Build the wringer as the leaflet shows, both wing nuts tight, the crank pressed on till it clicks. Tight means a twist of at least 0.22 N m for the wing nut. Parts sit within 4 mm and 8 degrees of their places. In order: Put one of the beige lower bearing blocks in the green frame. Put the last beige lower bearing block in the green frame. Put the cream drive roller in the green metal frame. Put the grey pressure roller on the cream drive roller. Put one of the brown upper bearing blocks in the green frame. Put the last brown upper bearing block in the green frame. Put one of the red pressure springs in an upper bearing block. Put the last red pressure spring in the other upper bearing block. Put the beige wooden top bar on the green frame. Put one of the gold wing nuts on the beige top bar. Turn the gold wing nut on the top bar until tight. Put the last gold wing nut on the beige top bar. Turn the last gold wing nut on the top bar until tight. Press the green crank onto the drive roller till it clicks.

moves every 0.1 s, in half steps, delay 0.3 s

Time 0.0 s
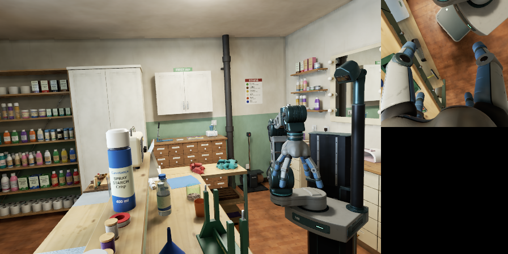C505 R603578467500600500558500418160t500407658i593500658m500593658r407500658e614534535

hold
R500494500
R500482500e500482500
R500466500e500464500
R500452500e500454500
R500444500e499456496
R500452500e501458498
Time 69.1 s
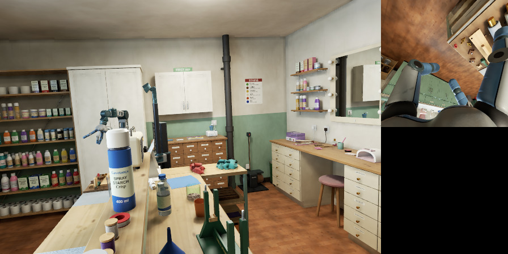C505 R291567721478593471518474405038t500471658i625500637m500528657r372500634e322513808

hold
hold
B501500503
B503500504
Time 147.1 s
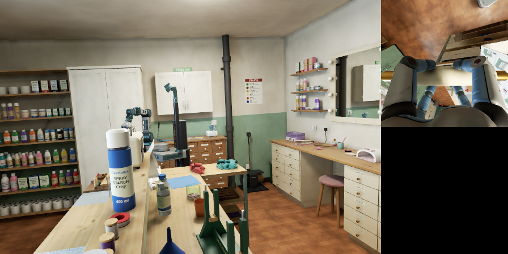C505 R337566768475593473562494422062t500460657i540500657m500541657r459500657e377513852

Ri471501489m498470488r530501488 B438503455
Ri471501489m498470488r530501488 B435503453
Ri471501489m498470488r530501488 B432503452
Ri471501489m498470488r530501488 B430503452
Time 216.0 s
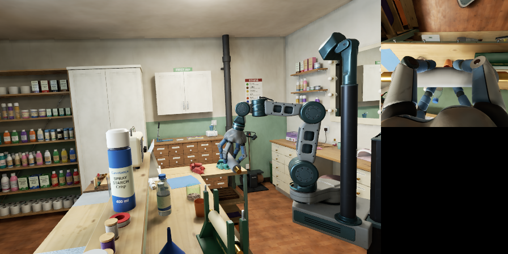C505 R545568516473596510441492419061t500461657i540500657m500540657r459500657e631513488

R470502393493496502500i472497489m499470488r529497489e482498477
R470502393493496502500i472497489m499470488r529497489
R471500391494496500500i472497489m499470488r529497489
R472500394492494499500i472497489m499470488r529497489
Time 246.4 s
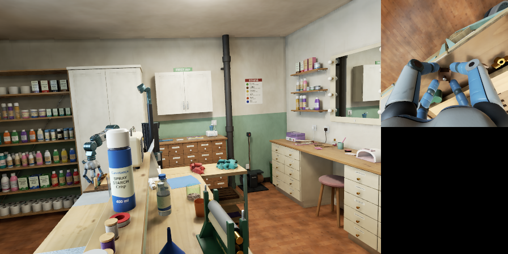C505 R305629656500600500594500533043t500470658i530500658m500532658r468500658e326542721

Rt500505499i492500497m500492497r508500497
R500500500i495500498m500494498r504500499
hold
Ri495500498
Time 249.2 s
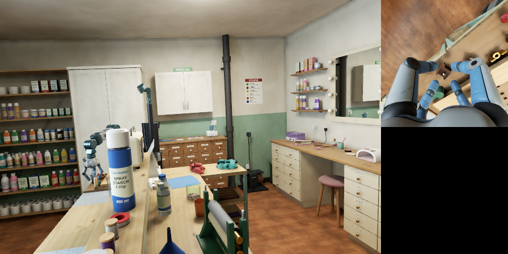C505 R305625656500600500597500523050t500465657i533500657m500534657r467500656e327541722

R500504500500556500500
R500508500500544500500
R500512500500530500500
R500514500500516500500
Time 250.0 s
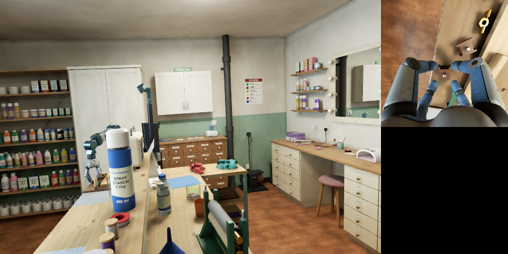C505 R305627655500600500593500463053t500464658i536500657m500535657r464500658e328542721

R500502500
hold
hold
hold
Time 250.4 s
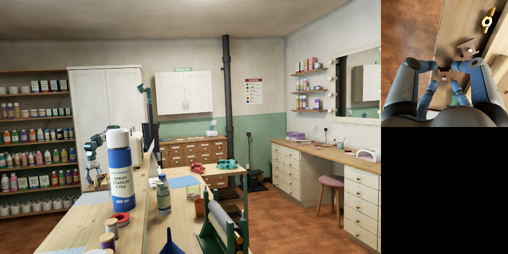C505 R305629656500600500593500463053t500464658i536500657m500535657r464500658e328543721

Rt500505500i495500500m500495500r505500500
hold
Rt500506500i495500500m500495500r506500500
Rt500506500i495500500m500495500r506500500
Rt500501500i498500500m500499500r501500500
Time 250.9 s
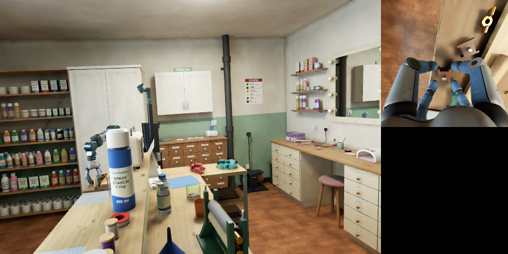C505 R305630656500600500593500463048t500466658i534500657m500533657r466500658e328543721

Rt500503498i495500498m500495498r505500498
Rt500506497i490500496m500490496r510500496
Rt500508497i489500496m500489496r512500495
hold
Ri490500496
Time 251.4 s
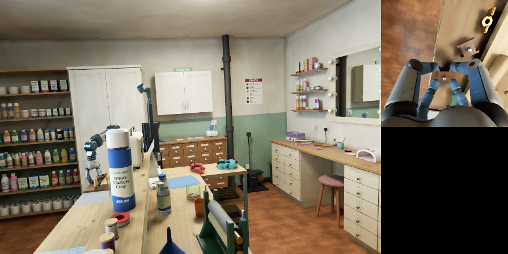C505 R305630656500600500593500463043t500469658i531500658m500531658r469500658e328543721

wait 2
R500496500
R499492502
R497478508500496500500
R497462516500490500500
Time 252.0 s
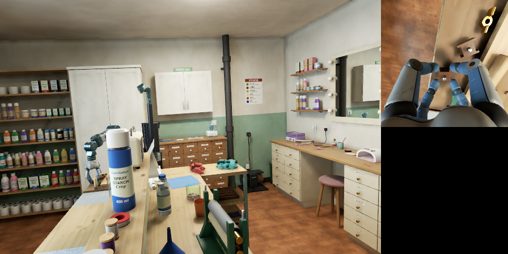C505 R305630656500600500593500463041t500470657i530500657m500530657r470500657e328543721

R494442530500480500500
R492426542500470500500e510454539
R492414556503462499500e513448551
R494412568503458499500
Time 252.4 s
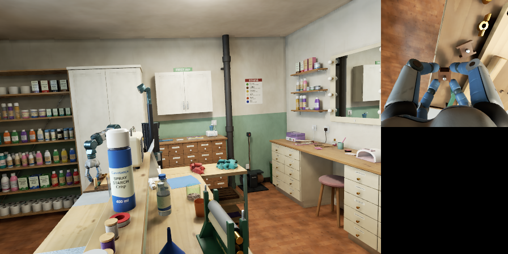C505 R305625657500600499594500466041t500470657i530500657m500530657r470500657e329540723

R493416578502460501500
R496420583502462501500
R498424588502462501500
R499428590503464499500
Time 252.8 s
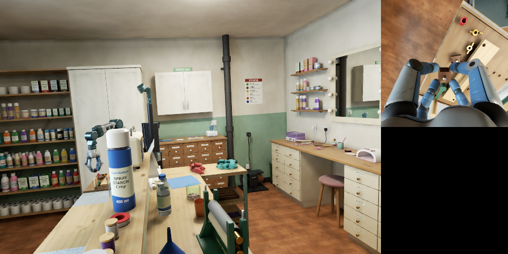C505 R304608668500600499600500491041t500470657i530500657m500530657r470500657e331529734

R502430594503466499500
R506434595503468499500
R508438597502470501500e539478578
R509440600502472501500e542486575
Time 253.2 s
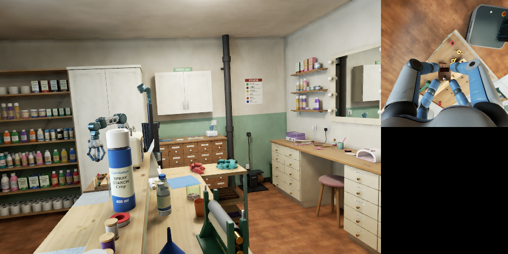C505 R303592686500600499598500518041t500470657i530500657m500530657r470500657e335518750

R511442601503472499500
R511446599503472499500
R510452590503476499500
R513458576503480499500
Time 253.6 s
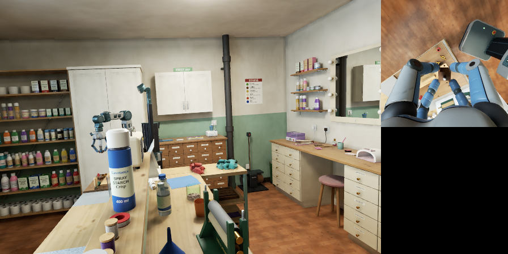C505 R304579706499600499592501540041t500470657i530500657m500530657r470500657e344513768

R509468556503486499500e512508540
R505480535503490499500
R501490517
hold
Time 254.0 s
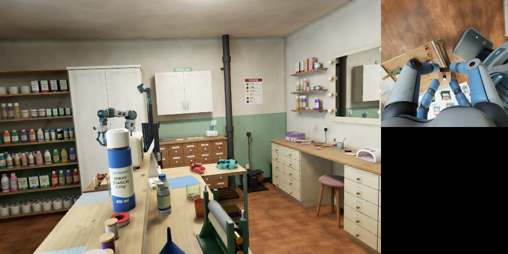C505 R307569725499600499583501555041t500470657i530500657m500530657r470500657e352513782

hold
hold
hold
B498500499
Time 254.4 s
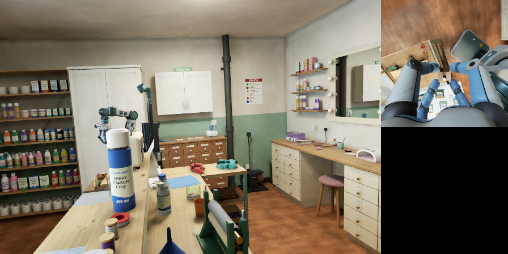C505 R308566730499600500581501559041t500470657i530500657m500530657r470500657e352514785

B495500497
B491500493
B487500490
Rt500506498i490501496m500489496r510501496 B483500488
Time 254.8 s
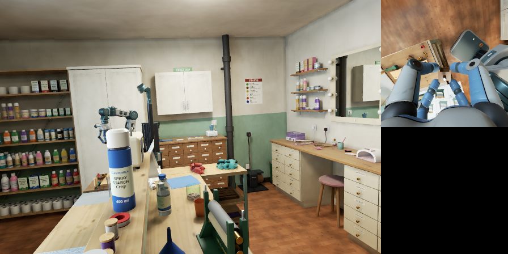C505 R308566730500600500581500559041t500470657i530500657m500530657r470500657e352514785

B480500486
B476500483
B473501480
B469501478
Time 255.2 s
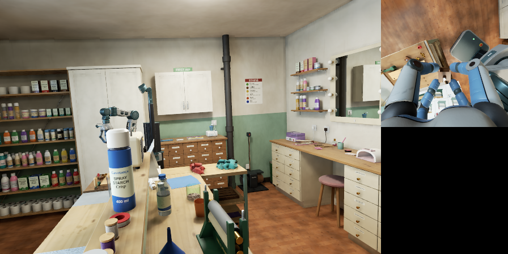C505 R309566735500600500582500557041t500470657i530500657m500530657r470500657e355514789

B465501477
B462501476
B459501472
R497500501 B456501470
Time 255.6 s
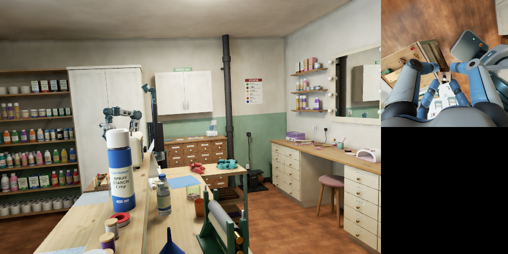C505 R311566746500600500586500551041t500470657i530500657m500530657r470500657e361514798

B453501468
B450502465
B447502463
B445502462
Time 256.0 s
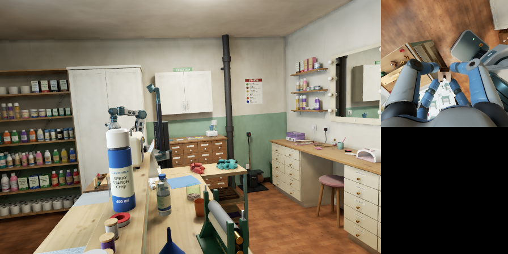C505 R318566762500600500590500544041t500470657i530500657m500530657r470500657e371514810

B442502461
B439502459
B437503457
B436503455
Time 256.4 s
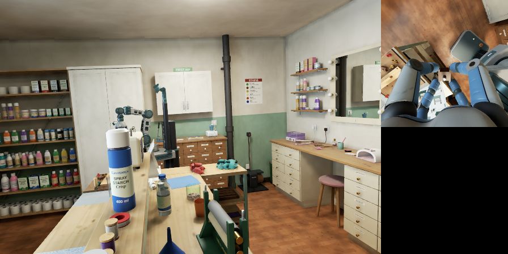C505 R327566783500600500594500534041t500470657i530500657m500530657r470500657e386514824

Ri490501496r510501496 B434503455
Ri490501496r510501496 B432503455
Ri490501496r510501496 B430503453
Ri490501496r510501496 B428503452
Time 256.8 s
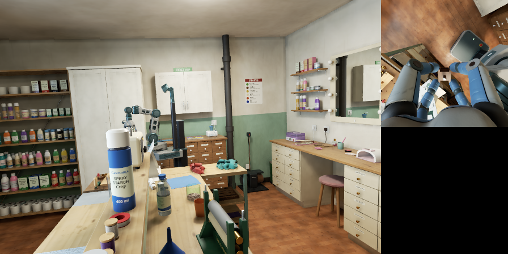C505 R342566806500600500598500521041t500470657i530500657m500530657r470500657e405514838

Ri490501496r510501496 B427504450
Ri490501496r510501496 B427504449
Ri490501496r510501496 B426504450
Ri490501496r510501496 B425504451
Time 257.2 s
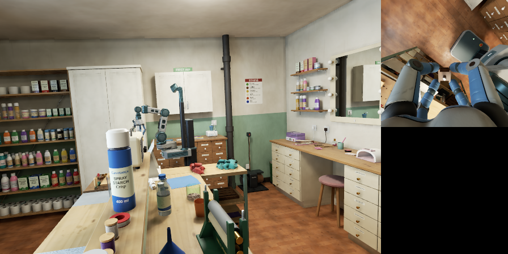C505 R361566828500600500600500507041t500470657i530500657m500530657r470500657e429514851

Ri490501496r510501496 B424504449
Ri490501496r510501496 B424504449
R500500500i490501496r510501496 B424504449
Ri490501496r510501496 B425504449
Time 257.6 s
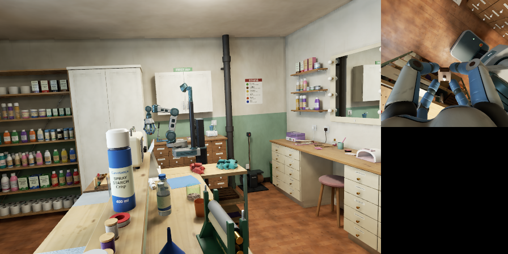C505 R386566849500600500600500491040t500470657i530500657m500530657r470500657e456514862

Ri490501496r510501496 B425504450
Ri490501496r510501496 B425504450
Ri490501496m501489495r510501496 B426504450
Ri490501496m501489495r510501496 B427504450
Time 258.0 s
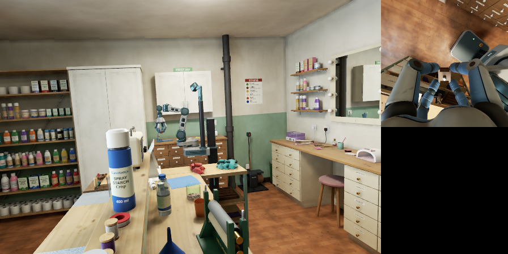C505 R414566866500600500597500475040t500470657i530500657m500530657r470500657e485514867

Ri490501496r510501496 B428504452
Ri490501496m501489496r510501496 B429504453
Ri490501496m501489496r510501496 B430503454
Ri490501496m501489496r510501496 B432503456
